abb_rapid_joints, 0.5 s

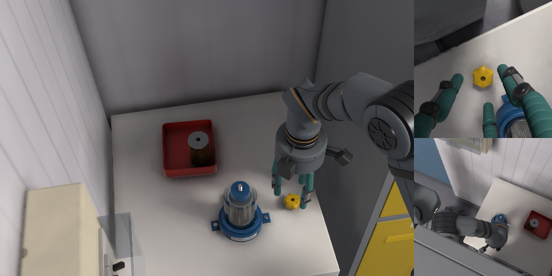R joints 27 -53 31 104 -14 53 -96, 530 91 63, 0 0 -100, -95 -31 0, 58. Torso joints 793. Camera -72 317 1089, 61 -4 -79, -14 -99 -5
MoveAbsJ [26.6,-52.7,31.0,104.0,-13.9,52.7,-96.0], vmax, fine, tool0;
g_MoveTo 58.2;
Set_torso [793.2];

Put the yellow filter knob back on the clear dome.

MoveAbsJ [27.0,-53.3,33.4,104.8,-12.8,48.6,-94.6], vmax, fine, tool0;
